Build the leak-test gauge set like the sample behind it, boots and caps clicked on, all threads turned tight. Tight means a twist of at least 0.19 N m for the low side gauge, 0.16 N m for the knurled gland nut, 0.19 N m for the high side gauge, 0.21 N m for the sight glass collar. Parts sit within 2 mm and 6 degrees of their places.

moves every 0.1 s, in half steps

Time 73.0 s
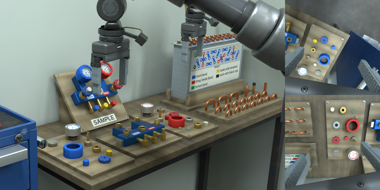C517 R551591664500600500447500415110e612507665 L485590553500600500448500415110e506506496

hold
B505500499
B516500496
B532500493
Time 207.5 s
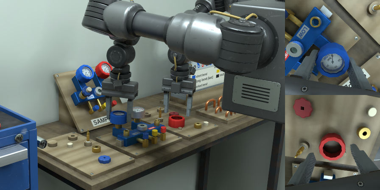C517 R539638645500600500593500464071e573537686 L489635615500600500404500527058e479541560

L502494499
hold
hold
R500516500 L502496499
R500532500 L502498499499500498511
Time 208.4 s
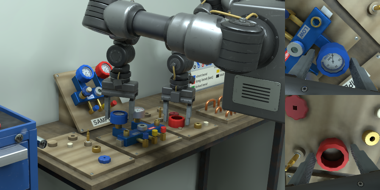C517 R539646646500600500593500464071e572544686 L489634615500600500404500527069e479541560

R500504500
R500502500
hold
R500500500500500500476
hold
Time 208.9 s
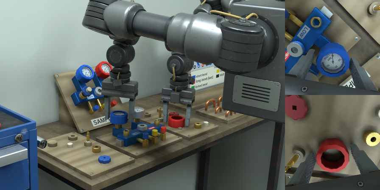C517 R539647646500600500593500464071e572544686 L489634615500600500404500527069e479541560

hold
L500500500
hold
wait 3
R502486499 L500488500
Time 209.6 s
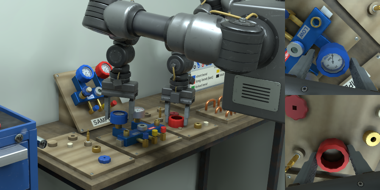C517 R539647646500600500593500464058e572544686 L489634615500600500404500527069e479541560

R499472498 L500476500
R490456495 L499458498e502462496
R476446489 L496448493e498460489
R454440480 L475452476e486466471
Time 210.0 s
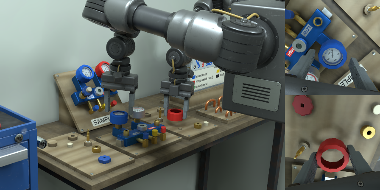C517 R537639645500600500593500464058e571538685 L489627615500600500404500527069e479535559

R435440473 L453470456500498500483e473478451
R425448468 L440490443e468490442
R418454465 L438504440500498500466e469500444
R416462466 L439516442e471504443
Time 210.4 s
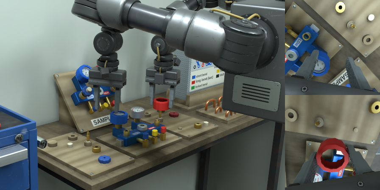C517 R522628638500600500593500464058e563531675 L478623604500600500403500526048e473533548

R419470466 L443522444500498500473
R427482468 L451526453
R438492473 L462528463500498500500
R459506484 L477528479
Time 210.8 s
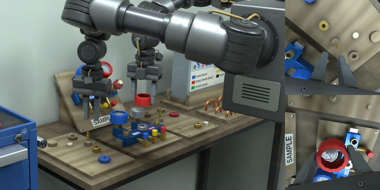C517 R507623632500600500593499464058e554530664 L467629595500600500403500525021e469535538

R477512493 L489522490
R492510498
L500502500
hold
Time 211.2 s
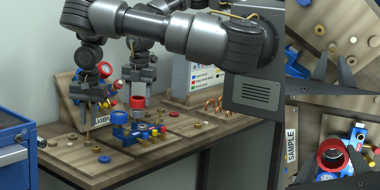C517 R504625631500600500593500464058e552531661 L466632593500600500403500524021e468537537

hold
R500508500
R500514500e497500495
R500516500e497502495
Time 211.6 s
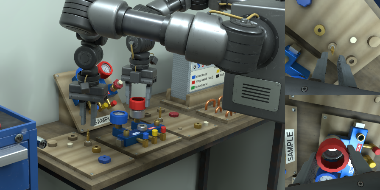C517 R504627631500600500593500464058e551532661 L466632593500600500403500524021e468537537

R500512500e496510498
R502520499e496520500
R501528502e494522499
R500538500e494526499
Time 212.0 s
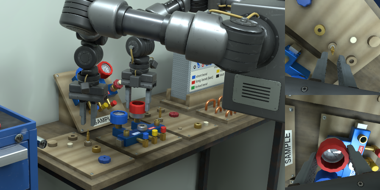C517 R504631631500600500593500464058e551534661 L466631593500600500403500524021e468537537

R500538500e494524494
R502532499e496522498
R502532499
R500534500
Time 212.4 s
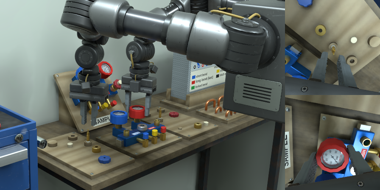C517 R504634631499600500593501464058e550537660 L466631593500600501403500524021e468537537

L497506502
R502534499
hold
hold
hold
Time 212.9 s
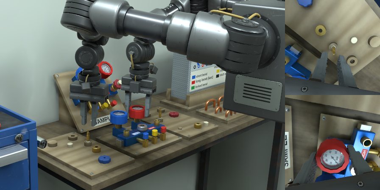C517 R504635631499600500593501463058e550537660 L467631593500600500403500524021e468537537

R502516499
R502504499
R502500499
R502498499
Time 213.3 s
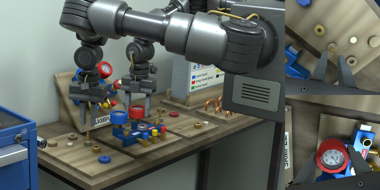C517 R504635631500600500593500463058e550537661 L466632593500600500403500524021e468537537

R502496499
hold
hold
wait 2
R502498499 L500512500
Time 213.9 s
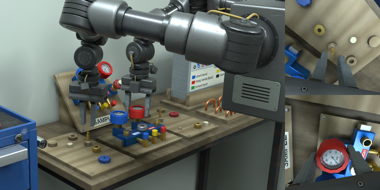C517 R504635631500600500593500463058e550537661 L466632593500600500403500524021e468537537

R502500499500500500511 L500526500
L502540499
L502546499
L500542500
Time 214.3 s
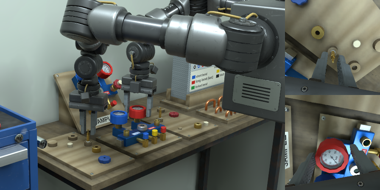C517 R504635631499600500593500463069e551537661 L466640593500600500403500524021e468542538

L498532501
L500520500
R500500500 L502510499
hold
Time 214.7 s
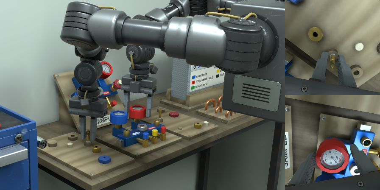C517 R504635631500600500593500463069e550537661 L466644593500600500403500524021e468546539

hold
L500500500500498500479
hold
L500500500500500500500
hold
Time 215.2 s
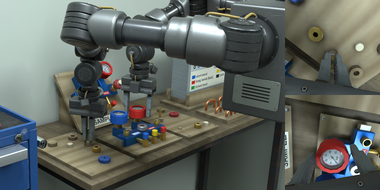C517 R504635631500600500593500463069e550537661 L466644593500600500403500524008e468546539

hold
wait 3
R500486500 L501486502
R501470502500502500500 L503472501
R505448504500512500500 L511456502
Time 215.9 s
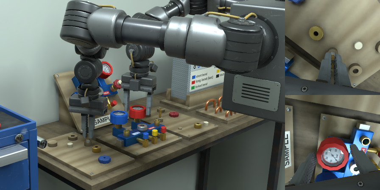C517 R504632631500600500593500463069e551535661 L466641593500600500403500524008e468544539

R512438511500524500491 L527450504e504464502
R534452538500540500500 L553452509e506460506
R555480564500552500472 L576460511
R570508579499558498500e561504577 L588470515
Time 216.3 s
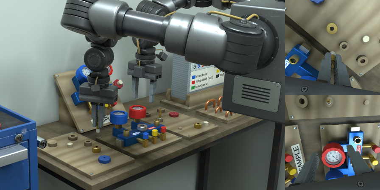C517 R510623638499600500580501440049e558530669 L476632595500600501403500524008e469537540

R570524579499560498472 L590478518
R559534567499562498500 L581488515
R544534550500558500500 L566496510
R529528534502550499500 L545504507
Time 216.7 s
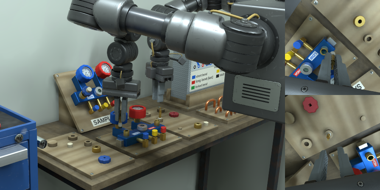C517 R523629652500600500548500412021e569535683 L492629598500600500403500524008e472536546

R517522520502536499500 L528508503
R507512507500520500500 L513506501
hold
hold
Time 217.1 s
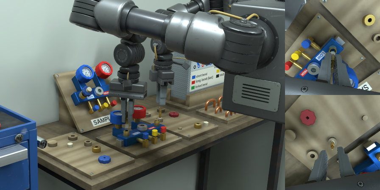C517 R525632654500600500532500405021e572538685 L496630598500600500403500524008e473537548

hold
L499506498
L499514498
L500516500
L500516500
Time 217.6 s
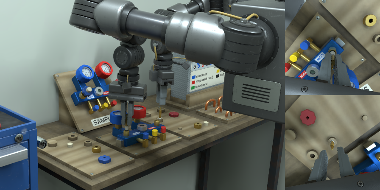C517 R525632654500600500532500405021e572538685 L496632598500600500403500524008e473539548

L502520499
L502524499
L500520500
L500516500
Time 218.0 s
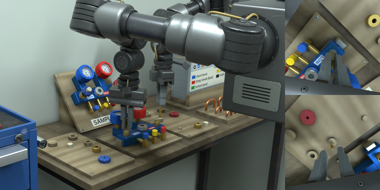C517 R525632654500600500532500405021e571538685 L496636598500600500403500524008e472541548

hold
hold
hold
R500512500 L500502500
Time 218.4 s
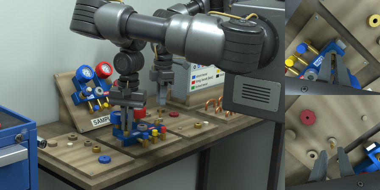C517 R525632654500600500532500405021e571538685 L496636598500600500403500524008e472542548

R500526500 L500500500500500500511
R501540502
R500544500
R500542500
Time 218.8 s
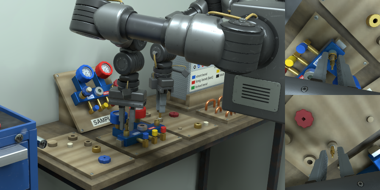C517 R525640654500600500532500405021e571543685 L496636598500600500403500524019e472542548

R500532500
R500518500
R502510499
hold
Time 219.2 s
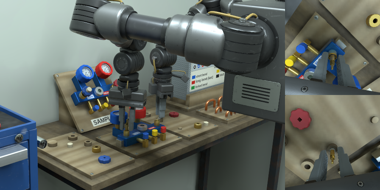C517 R525644654500600500532500405021e570547685 L496636598500600500403500524019e472542548

R500500500
hold
R500500500500502500479
R500500500
hold
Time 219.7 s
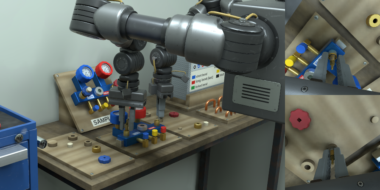C517 R525644654500600500531500405008e570547685 L496636598500600500403500524019e472542548

hold
hold
hold
R500486500e500482500 L502484499
R501472497 L500466500
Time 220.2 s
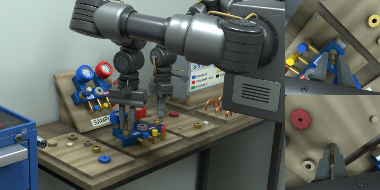C517 R525642655500600500532500405007e570546685 L496634598500600500403500524019e472541548

R499458487 L499442498e502448492
R497450473 L494432494e507424488
R493452448 L467450474e495440465
R489460424 L438486452500498500509e479478442
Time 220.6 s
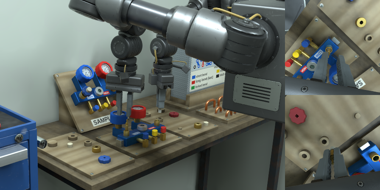C517 R524633647499600500531500405007e568539683 L492624595500600500403500524019e473529545

R487470409e453470449 L422528441
R486478407e451466441 L421556444499498498518
R489488419e457478447 L434564452499498498500
R494496435e467496459 L453556464500498500500
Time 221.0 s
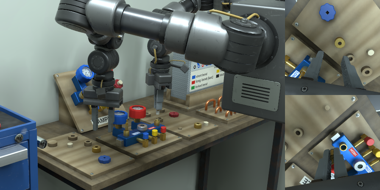C517 R521629629500600500531500405007e559534672 L477634584501600500402501522037e467535533

R498504456e477506472 L472542478
R497508473 L484528489501498502500
R497506488 L491516494
R500502496 L496506498498500501503
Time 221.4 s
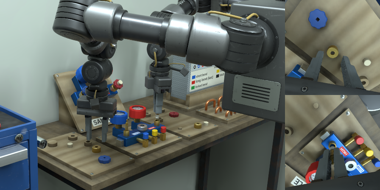C517 R521630624500600500531500405007e555535667 L473640582501600500402500521037e465539529

hold
L503498501500500500500
hold
hold
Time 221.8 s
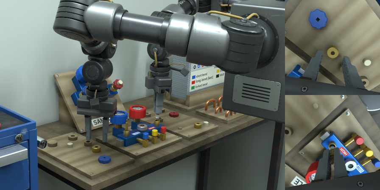C517 R521630624500600500531500405007e555535668 L474639582501600500402501521040e465539530

hold
hold
R500506500
R500512500
R500514500
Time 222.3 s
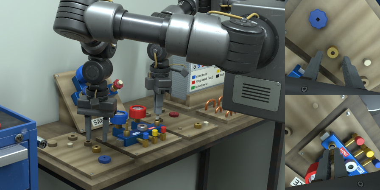C517 R521631624500600500531500405007e555536667 L474639582501600500402500521040e465539530

R500514500
R500520500
R500524500
R500520500
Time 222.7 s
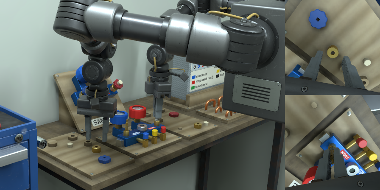C517 R521635624500600500531500405007e555539667 L474639582500600500402500521040e465539530

R500514500
R500508500
hold
hold
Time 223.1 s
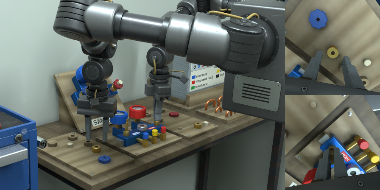C517 R521636624500600500531500405007e554540667 L474639582500600500402500521040e465539530

R500502500 L498516501
R500500500500498500511 L498532501
L500542500
L501536502
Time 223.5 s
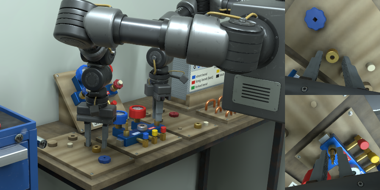C517 R521636624500600500532500405018e554540667 L473646582501600500402501521040e465543531

R502498499 L501524502
L500512500
hold
hold
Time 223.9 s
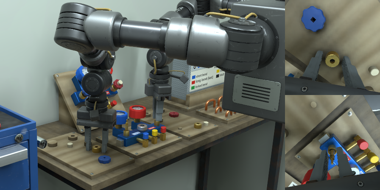C517 R521636624500600500532500405018e554540667 L473648582501600500402501521040e466546531

hold
L500500500500500500476
hold
hold
hold
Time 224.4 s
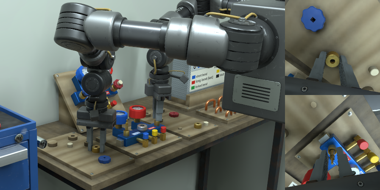C517 R521636624500600500532500405018e554540667 L473648582501600500402501521027e465546531

hold
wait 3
R500486500 L503490501
R500468500 L503478501500496500500
R503444501 L508462505500482500500
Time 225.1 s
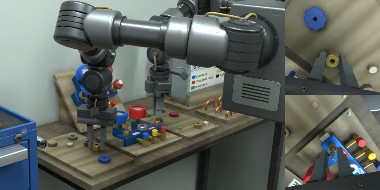C517 R521632624500600500532500405018e555538667 L474646582501600500402501519026e465545531

R510432505 L516450511500468500500
R543446520500502500500e533454529 L527442520500458500500
R579474538500502500507e551474553 L539440527500456500500
R597506547500502500500e559500567 L546444535498458501500
